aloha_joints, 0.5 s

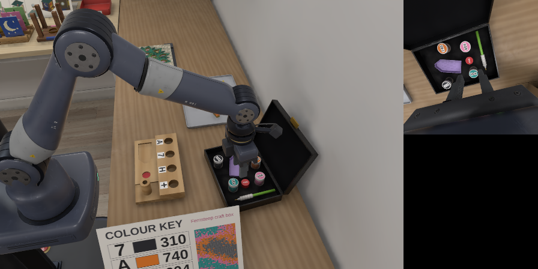R joints 5 44 71 1 62 -11, 593 -39 95, 5 1 -100, 10 -99 -1, 35. Torso joints 429. Base. Camera 411 -554 758, 11 70 -70, 98 -17 -2
[0.079, 0.763, 1.243, 0.017, 1.085, -0.190, 0.32, 0.429, 0.000, 0.000, 0.000]

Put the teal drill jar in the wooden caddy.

[0.088, 0.799, 1.280, 0.004, 1.055, -0.194, 0.32, 0.429, 0.000, 0.000, 0.000]
